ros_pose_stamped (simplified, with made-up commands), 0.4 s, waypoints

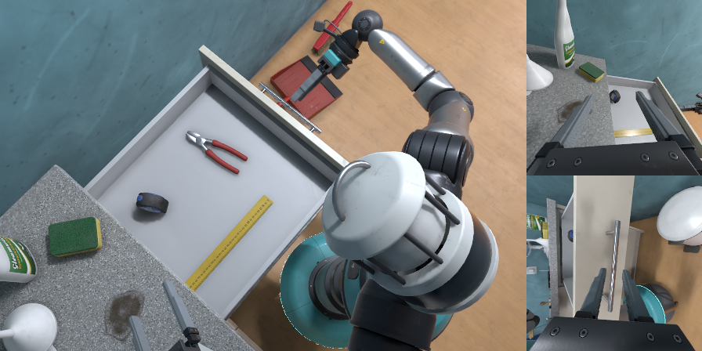R 290 -374 56, 45 69 -57, -22 -53 -82, 30. L 386 187 305, 69 -57 -45, -43 -82 38, 80. Camera 214 118 1127, 8 -25 -97, -94 -33 0
right_pose: {position: {x: 0.2899, y: -0.3742, z: 0.0557}, orientation: {x: -0.861, y: 0.207, z: -0.156, w: 0.438}}
right_gripper: {position: 0.0297}
left_pose: {position: {x: 0.3857, y: 0.1868, z: 0.3054}, orientation: {x: 0.845, y: -0.107, z: 0.442, w: 0.282}}
left_gripper: {position: 0.0800}

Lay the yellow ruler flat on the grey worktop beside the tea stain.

right_pose: {position: {x: 0.2897, y: -0.3752, z: 0.1536}, orientation: {x: -0.861, y: 0.206, z: -0.155, w: 0.438}}
left_pose: {position: {x: 0.3856, y: 0.1868, z: 0.4016}, orientation: {x: 0.845, y: -0.107, z: 0.442, w: 0.282}}
